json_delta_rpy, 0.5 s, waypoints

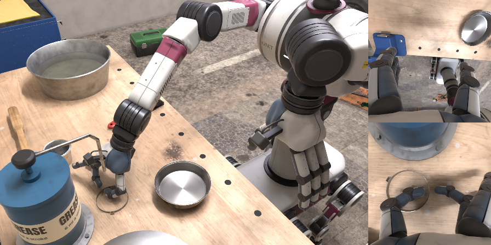R 788 -52 4, 49 1 -87, 21 -97 10, 17, tips 0 -18 128, 23 103 129, 0 17 131, -23 103 129. L 542 294 268, 0 0 -100, 0 -100 0, 126, tips 0 76 145, 23 -74 147, 0 -74 147, -23 -74 147. Camera 909 526 708, -42 -64 -64, -84 55 1

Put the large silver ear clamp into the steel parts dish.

{"right": {"position": {"x": -0.6, "y": -0.8, "z": -7.0}, "rotation": {"roll": -0.1, "pitch": 0.1, "yaw": 0.0}, "grip": 0.08, "thumb": {"thumb_x": 0.0, "thumb_y": 3.2, "thumb_z": 0.9}, "index": {"index_x": 0.0, "index_y": 0.3, "index_z": 0.4}, "middle": {"middle_x": 0.0, "middle_y": -4.5, "middle_z": 0.0}, "ring": {"ring_x": 0.0, "ring_y": 0.2, "ring_z": 0.4}}, "left": {"position": {"x": 0.5, "y": -0.3, "z": -0.5}}}
